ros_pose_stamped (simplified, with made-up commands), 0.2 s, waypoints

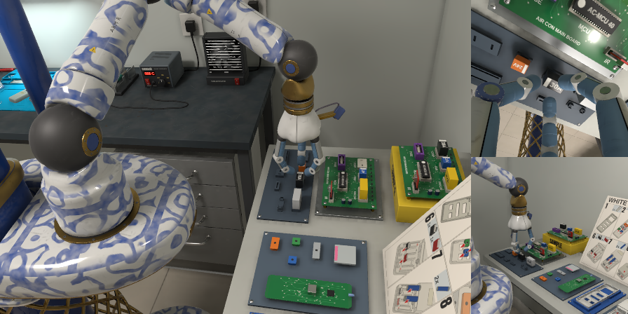R 438 204 50, 0 0 -100, -11 -99 0, 25, tips 0 -20 147, 18 10 146, -18 10 147. Base. Camera 446 -527 629, -16 79 -59, 99 12 -11
pose: {position: {x: 0.4377, y: 0.2039, z: 0.0501}, orientation: {x: -0.998, y: 0.057, z: -0.001, w: 0.001}}
gripper: {position: 0.0250}
thumb: {thumb_x: 0.0000, thumb_y: -0.0205, thumb_z: 0.1468}
index: {index_x: 0.0179, index_y: 0.0101, index_z: 0.1465}
middle: {middle_x: -0.0177, middle_y: 0.0103, middle_z: 0.1466}
base: {forward: 0.0000, left: 0.0000, turn_left: 0.000}

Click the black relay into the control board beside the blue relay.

pose: {position: {x: 0.4377, y: 0.2019, z: 0.0344}, orientation: {x: -0.999, y: 0.050, z: -0.001, w: 0.001}}
gripper: {position: 0.0262}
thumb: {thumb_x: 0.0000, thumb_y: -0.0203, thumb_z: 0.1466}
index: {index_x: 0.0186, index_y: 0.0104, index_z: 0.1467}
middle: {middle_x: -0.0183, middle_y: 0.0104, middle_z: 0.1470}
base: {forward: 0.0000, left: 0.0001, turn_left: 0.001}
